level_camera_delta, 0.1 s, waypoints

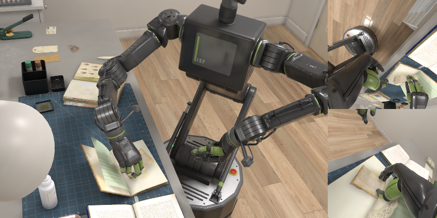R -35 981 814, 0 99 10, 68 8 -73, 31, tips 15 24 124, 24 69 125, 6 70 126, -10 40 66, -21 39 60. L 181 900 814, -93 35 13, -37 -91 -20, 14, tips 15 -27 124, 15 -67 125, 7 -43 74, -10 -40 66, -22 -39 59. Camera 1024, 5 65 75, 100 -8 0

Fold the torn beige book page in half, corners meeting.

R500505500500500500499t500500501i500500501m500500500r500500500l500500500 L500500500500499500499t500501500i500500500m500500500l500500500
